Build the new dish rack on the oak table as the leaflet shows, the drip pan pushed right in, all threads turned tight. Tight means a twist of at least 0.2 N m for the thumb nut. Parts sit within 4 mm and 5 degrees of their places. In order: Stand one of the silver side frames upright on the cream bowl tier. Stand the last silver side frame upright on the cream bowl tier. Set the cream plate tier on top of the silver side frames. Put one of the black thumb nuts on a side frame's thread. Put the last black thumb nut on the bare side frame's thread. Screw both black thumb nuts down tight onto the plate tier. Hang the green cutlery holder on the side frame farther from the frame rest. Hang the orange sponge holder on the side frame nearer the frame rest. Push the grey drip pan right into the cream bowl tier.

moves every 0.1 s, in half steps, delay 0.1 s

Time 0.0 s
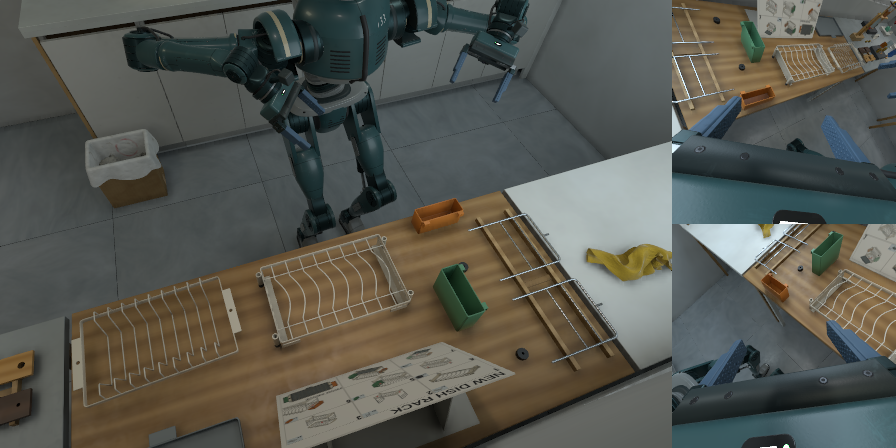C554 R493669440573567484474506404110e387647482 L593661468462562431407476529110e640671560

hold
R512502492500506500500
R531504479500514502500
R547504467500520504500
R557504459498528504500
R559506457498532502500
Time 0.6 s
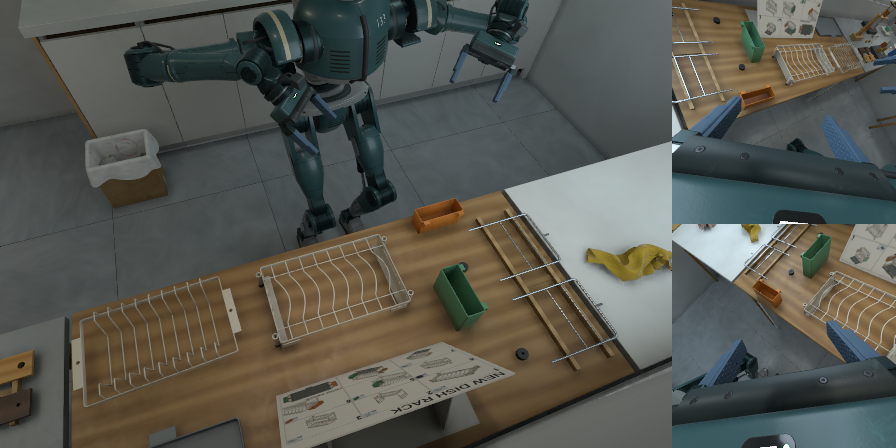C554 R502670433568568474460504408110e394653464 L593661468462562431407476529110e640671560

R555506459498534502500
R551506461498536502500
R551506463500536502500
R555508463500534504500e602520421
R557510463500532504500e610514433
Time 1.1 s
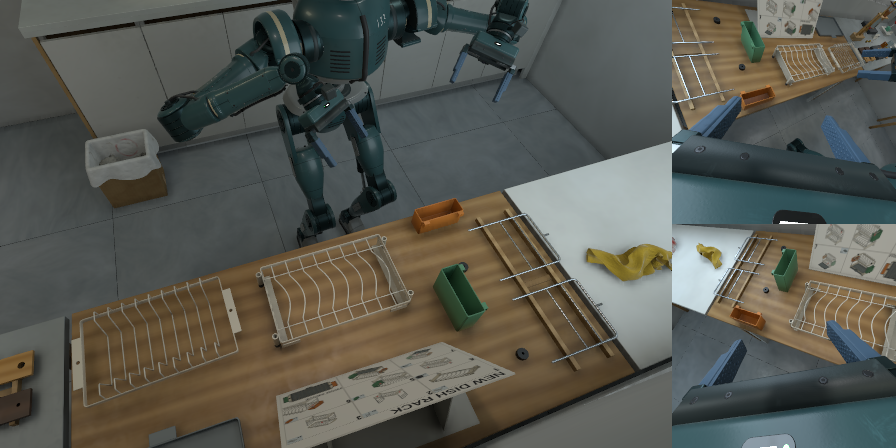C554 R515672424556570455436503423110e414664441 L593661468462562431407476529110e640671560

R555510467500530504500e599510447
R549510471500524502500
R534506481498516502500
hold
R502502500
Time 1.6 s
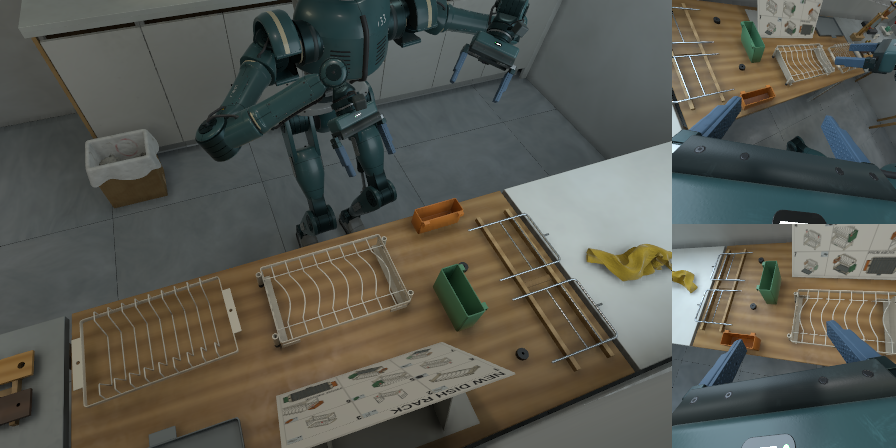C554 R527674417543571444421500439110e437667428 L593661468462562431407476529110e640671560

hold
hold
B503498494
B510492479
B517485462
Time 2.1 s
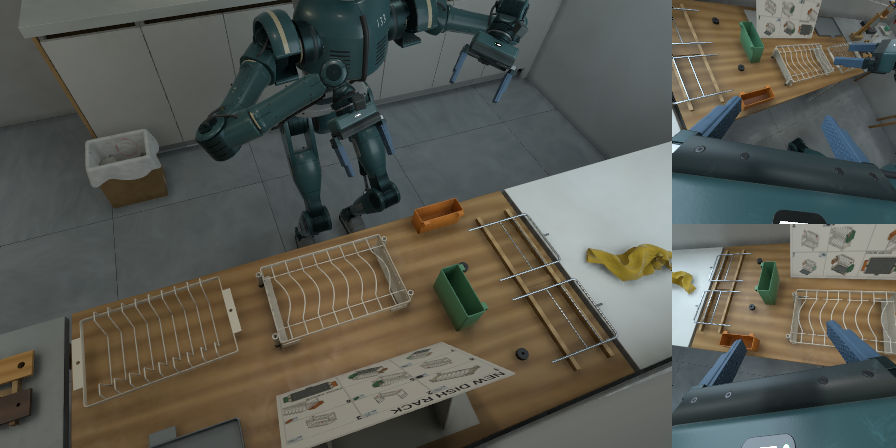C554 R526674416542571443420499440110e437667428 L592660467461562432408476530110e640671559

B521481454
B520483457
B513490472
hold
hold
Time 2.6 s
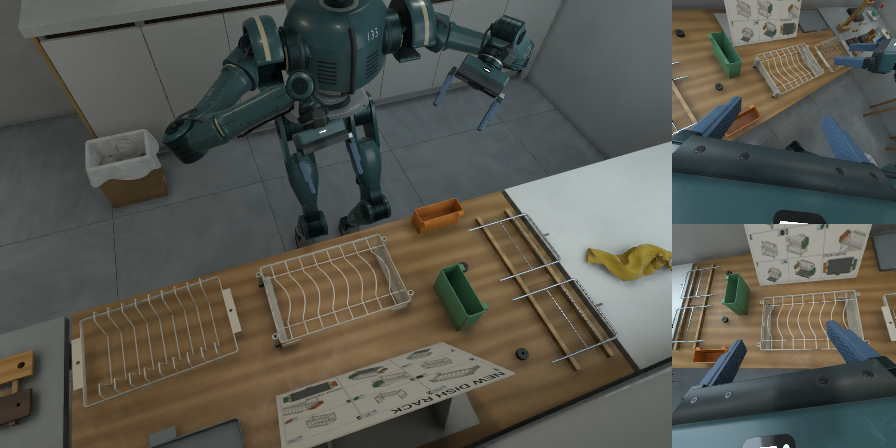C554 R506674403535571438413500451110e419667427 L578661444453562438413476542110e638671528

hold
hold
hold
hold
L518520496500496498460
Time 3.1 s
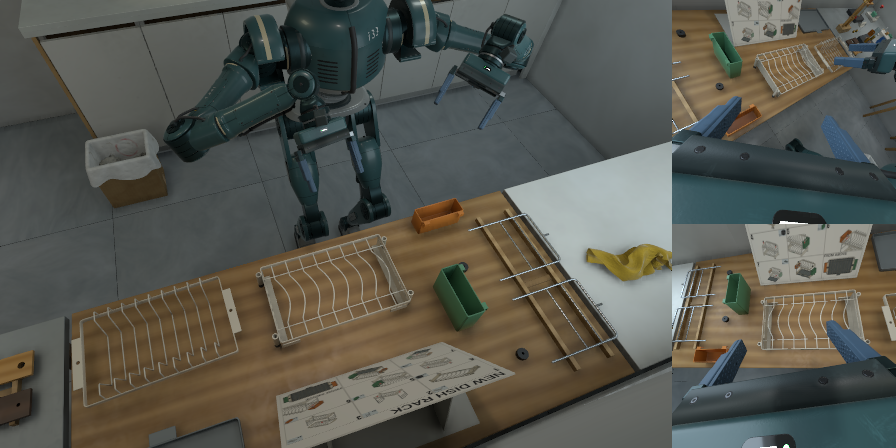C554 R506674403535571438413500451110e420667427 L579661445453562437412476542110e638671529

L538542491500490496460
L556558487500486496460
L564566486500484496460
L570572484500480494460
L570574482500478492460
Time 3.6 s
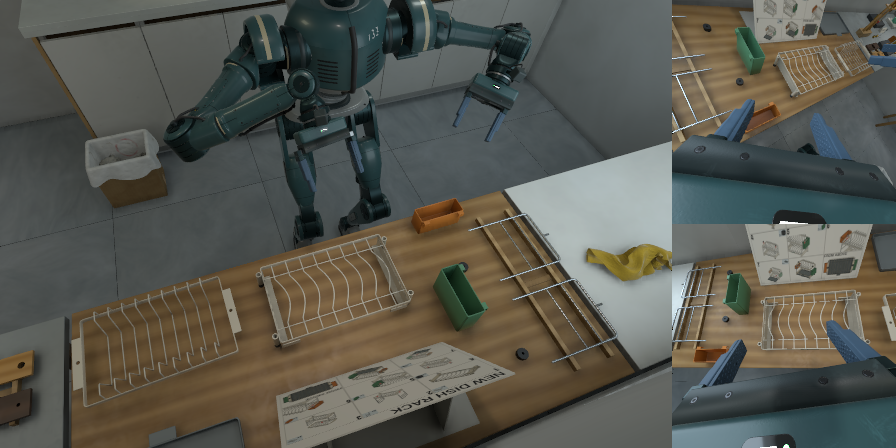C554 R506674403535571438413500451110e420667427 L591674442462564433408479532072e638670540

L570574482502476492460
L573574480502474492467
L573574480502472490500
L575574480502472490500
L574570482504472490500
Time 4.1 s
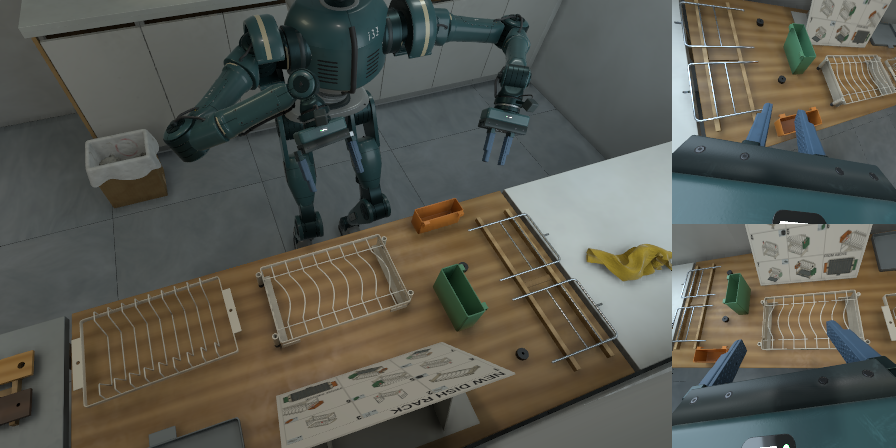C554 R506674403535571438413500451110e420667427 L613696436487567427401487507026e638668548

L574570484504474490500
L572570484504476492500
L572572486504476492500
L574572486502478494500
L572570488502482494500
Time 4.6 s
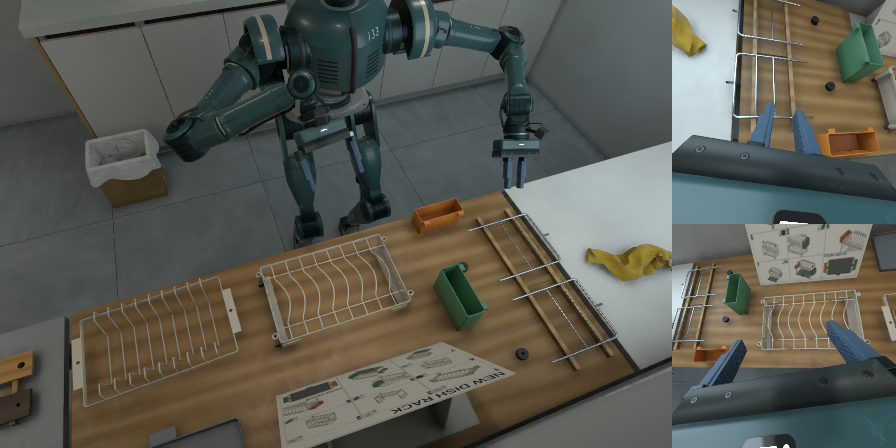C554 R506674403535571438413500451110e420667427 L631713432506570429401494486026e637675546

L570566490504484494500
L566564490504484496500
L556558489502486496500
L548550491502488496500
L538538491502490496500
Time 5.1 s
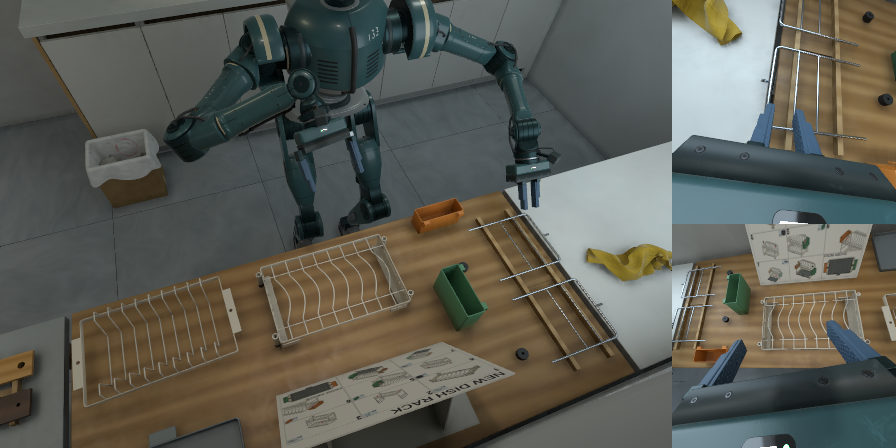C554 R506674403535571438413500451110e420667427 L649731429519572433404499472026e634685541

L526528491502492496500
L512516494
hold
hold
hold
L504506492
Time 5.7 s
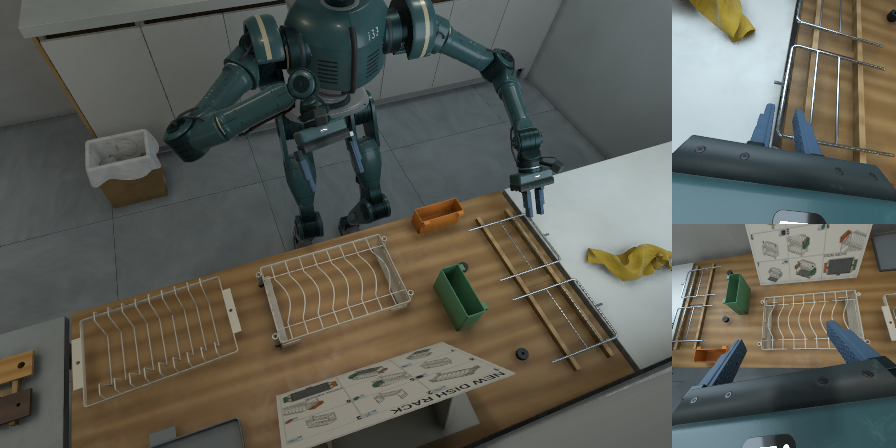C554 R506674403535571438413500451110e420667427 L654736428523572435406501467026e633689538

L506516484
L507522476
L509524474
L509524476500498500500
L509522478
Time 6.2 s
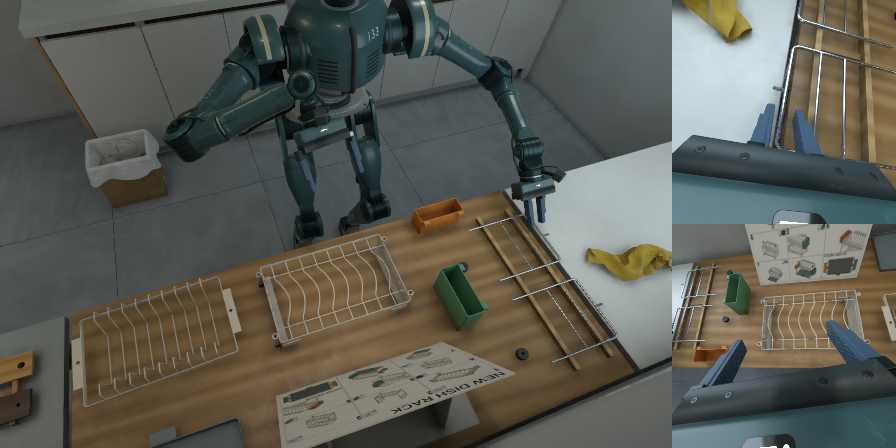C554 R506674403535571438413500451110e420667427 L656741423523572435406500467026e631693533

L506520482
L504514486
L502508492
hold
hold
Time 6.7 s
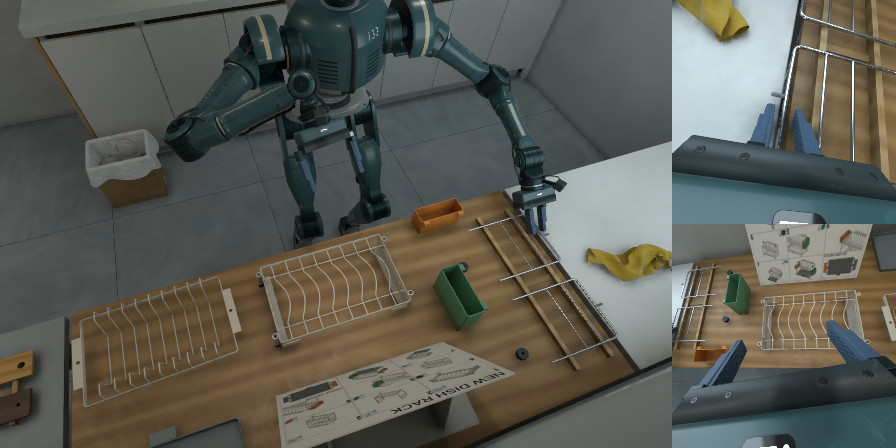C554 R506674403535571438413500451110e420667427 L657745419524572435406500466026e629696528

L500498500500500500497
hold
hold
L500500500500500500497
hold
L500500500500500500497
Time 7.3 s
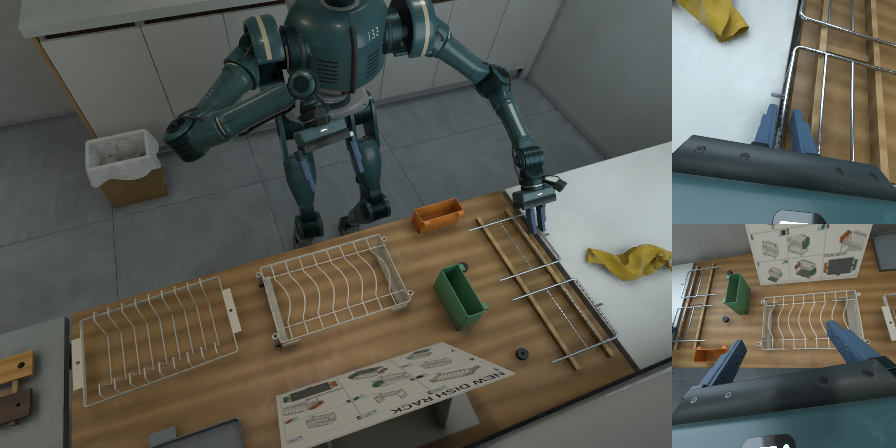C554 R506674403535571438413500451110e420667427 L657745419524572435406500466020e629696528

hold
L500500500500500500497
hold
L500500500500500500497
hold
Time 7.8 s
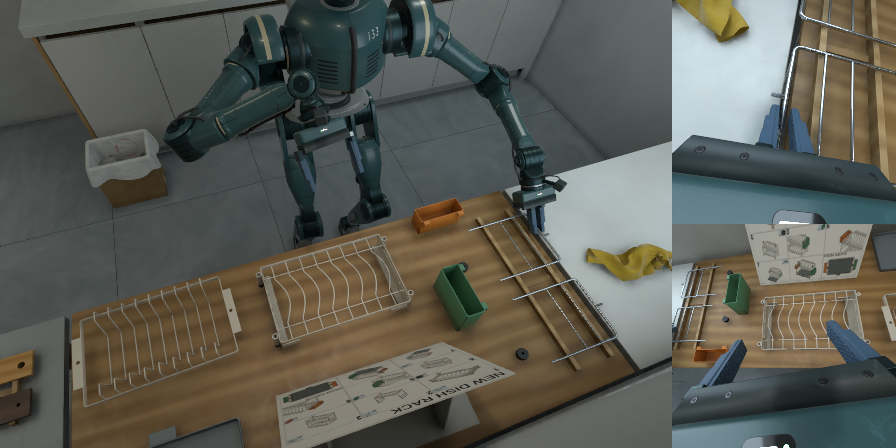C554 R506674403535571438413500451110e420667427 L657745419524572435406500466014e629696528

L500500500500500500497
hold
L500500500500500500497
hold
hold
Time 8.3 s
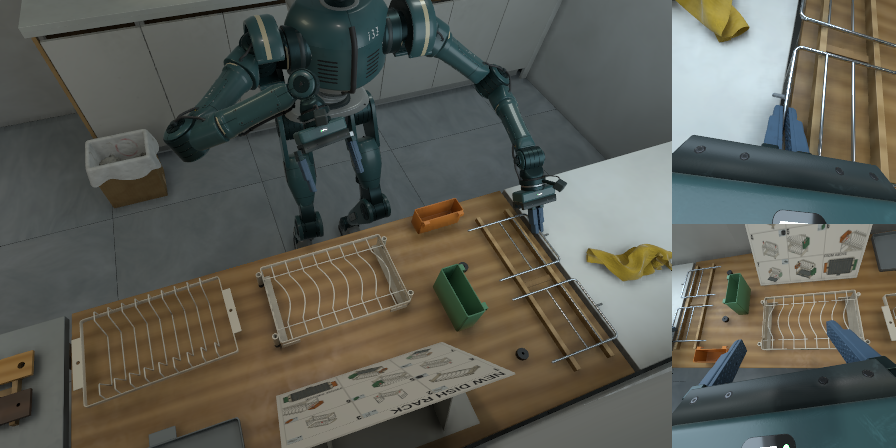C554 R506674403535571438413500451110e420667427 L657745419524572435406500466005e629696528

L500500500500500500507
hold
hold
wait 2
L498488500
L496474498
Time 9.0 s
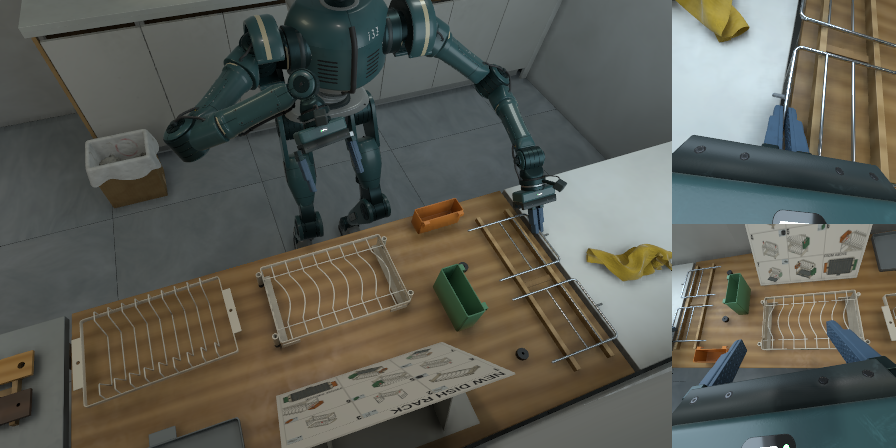C554 R506674403535571438413500451110e420667427 L657745419524572435406500466005e629696528

L494460496498500500500
L490456496498500500507
L488450496
L486446496
L478442493
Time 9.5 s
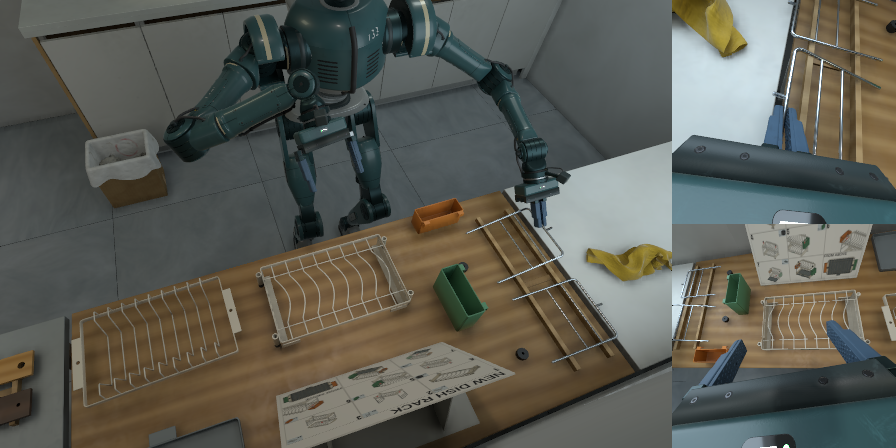C554 R506674403535571438413500451110e420667427 L655735419524572434406500466006e630693528

L472438491
L464436487
L458434485e506484482
L452438483
L448442483
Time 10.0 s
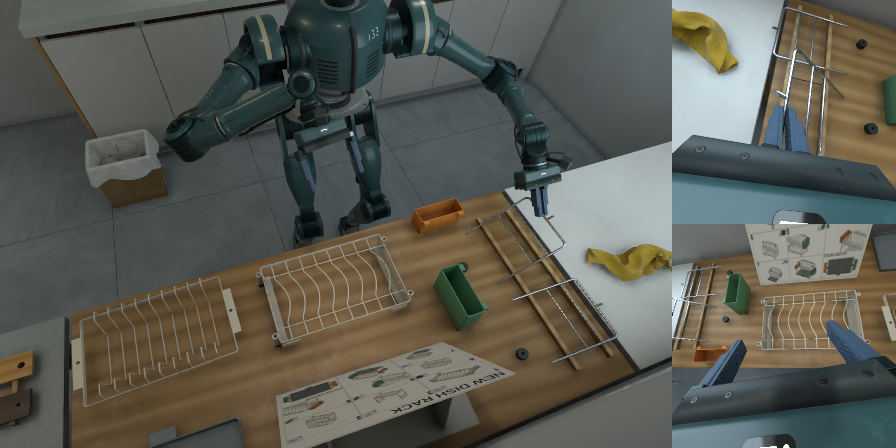C554 R506674403535571438413500451110e420667427 L647718416524572434406500466006e632689526

L444450481
L444456481
L444464481
L448470483
L454478485
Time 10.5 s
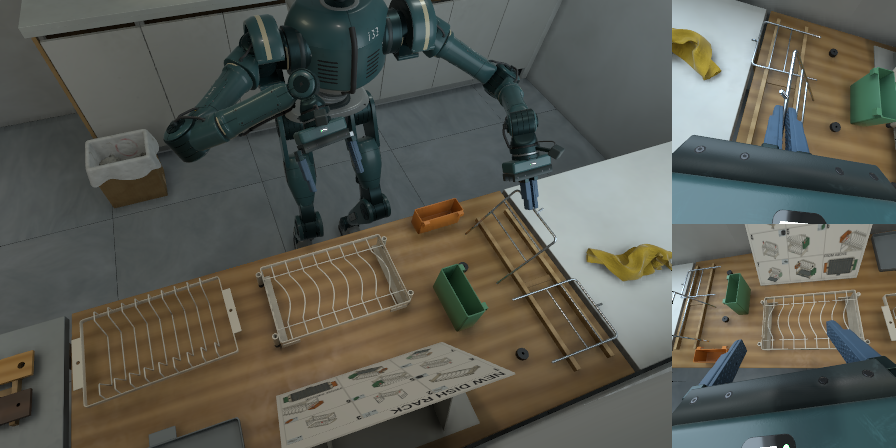C554 R506674403535571438413500451110e420667427 L632705411524572434406500466006e631689517

L466484487
L482492494
L494496498
hold
hold
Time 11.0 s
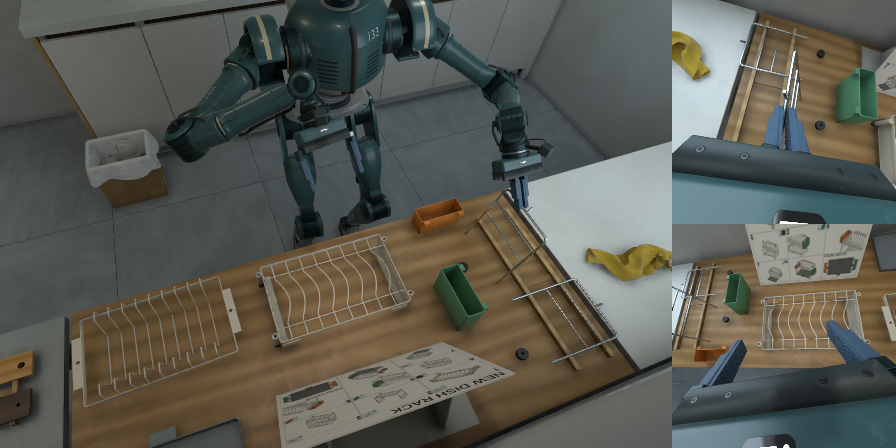C554 R507674403535571438413500451110e420667427 L625702408524572434406500466006e629689512

L500500500500500500490
hold
hold
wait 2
R474498489500506500500 L500484500
R445498479500514500500 L496466498
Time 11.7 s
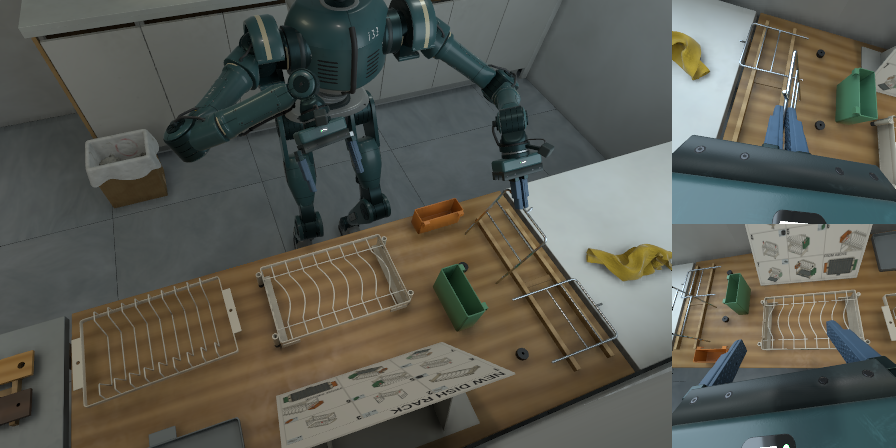C554 R506674403535571438413500451110e420667427 L625702408524572434406500466005e629689512

R421498470500522500500 L484448492500500498500
R409498466500528500500 L472440483500500496500
R403498466500530500500 L457434475500500496500
R403500468500530500500 L443432471502500496500
R415502474500524500500 L435434468500500494500
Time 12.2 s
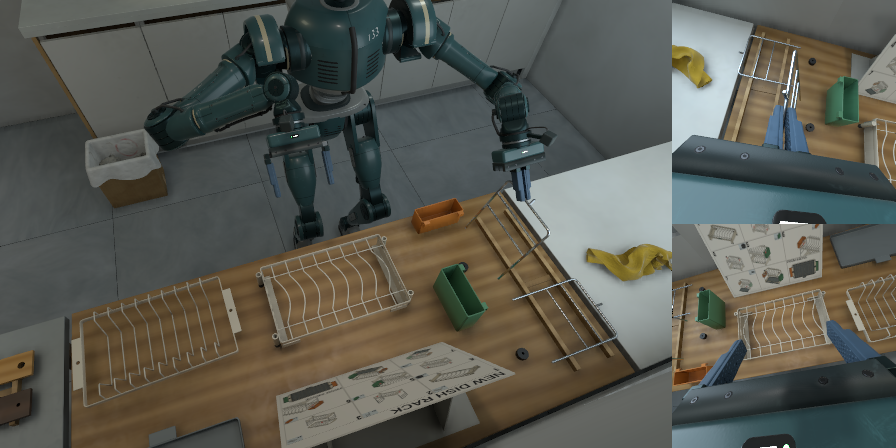C554 R483673395520571432404500472110e402665439 L618687404525572435406503466005e626683498

R432504480500518500500 L429438468500500492500
R462502489 L425442472500500494500e468454433
L421444476502502494500e473436441
L416454482502502492500e477420449
L412462486502500490500e473416453
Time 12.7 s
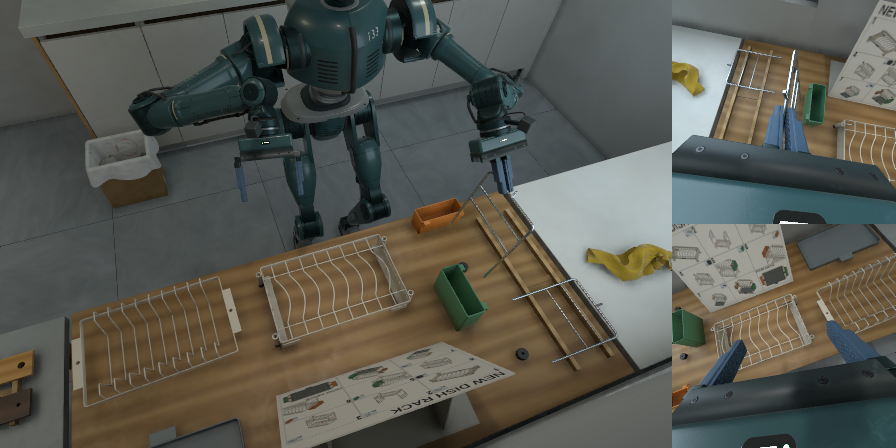C554 R471674391512571430402500483110e397663444 L600672397529572437406508467005e619673484

L408476490502500488500e461428453
L404488494502500488500e457436457
Re500498500 L406502496502502488500e451438461
L406512496504502488500e443444461
L406520492504500488500e435460460
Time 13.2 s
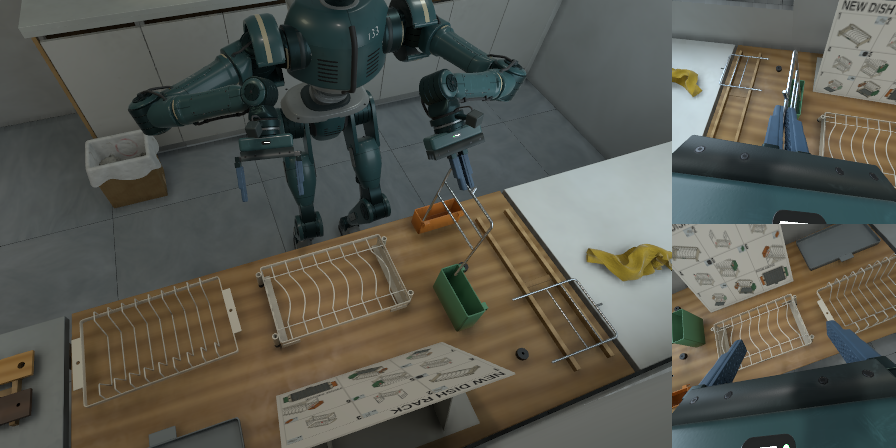C554 R472674391512571430402500483110e397663444 L574667394537570439408520467005e609654472

L408524488502500490500e423468458
L416528484502500490500e423474464
L426528482502502492500e429488470
L446532485502502494500
L468536489502500494500
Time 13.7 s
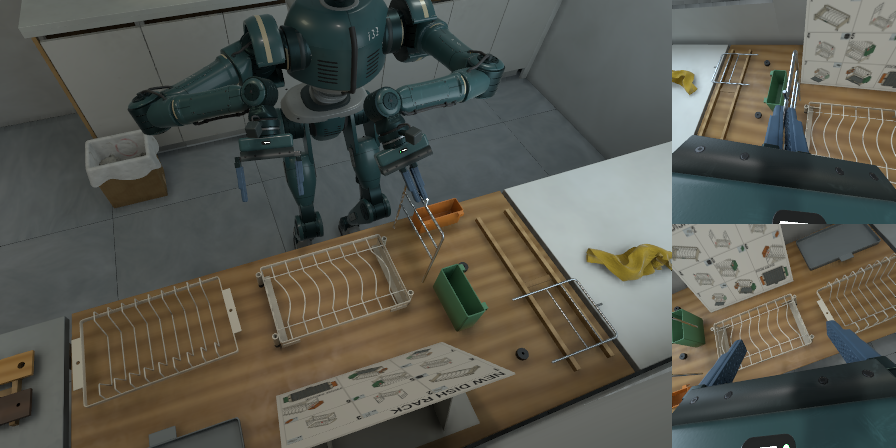C554 R472674391512571430402500483110e396663445 L551674390544568441410530468005e590646462

L486532494
L496526498
L500516500
hold
R500500500500502500500
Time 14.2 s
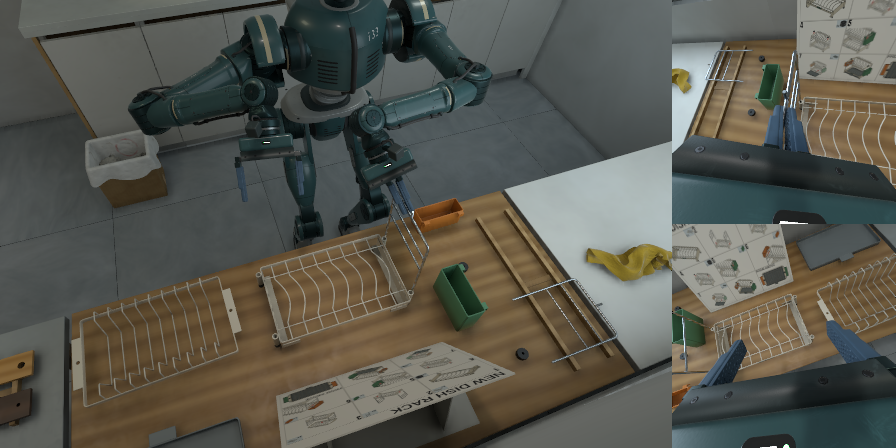C554 R472674391512571430402500483110e396663444 L547682388545568442411533468005e585649460

hold
hold
L500500500
L500502500
L500506498500500502500
